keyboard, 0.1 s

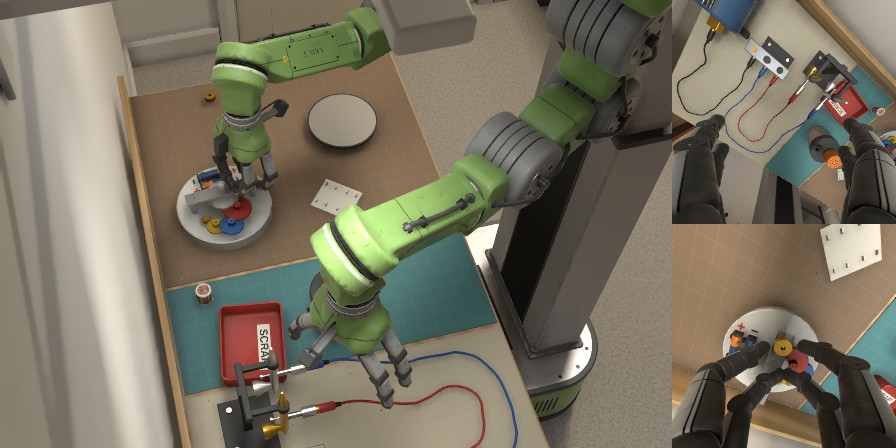R -141 1264 932, -6 100 -6, 69 -1 -72, 29, tips 18 -22 146, 18 23 146, -18 5 147, -18 -6 147. L 29 1076 520, 0 100 0, -78 0 62, 126, tips 18 74 147, 18 -74 147, -18 -74 147, -18 74 147. Base. Camera 1347, 1 83 56, 100 -1 0

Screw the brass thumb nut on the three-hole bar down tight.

R> d3 s1 q12
